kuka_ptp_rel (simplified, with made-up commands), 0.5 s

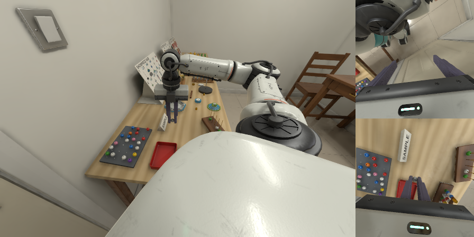R joints 76 89 -67 115 -86 98 88, 352 -437 121, 0 0 -100, -88 -48 0, 17. L joints 20 116 29 136 -35 101 -126, 195 285 290, 0 0 -100, 0 100 0, 128. Torso joints 287. Base. Head -60 39. Camera 113 -74 486, 39 -67 -64, -87 -50 0

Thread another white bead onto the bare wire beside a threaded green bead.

R: PTP_REL {A1 3.90, A2 18.06, A3 -3.92, A4 -1.60, A5 2.81, A6 -0.77, A7 -28.70}
R: GRIP(13.9)
L: PTP_REL {A1 -0.02, A2 -0.12, A3 -0.10, A4 0.15, A5 -0.14, A6 -0.08, A7 0.05}
SET_torso({t1 0.9})
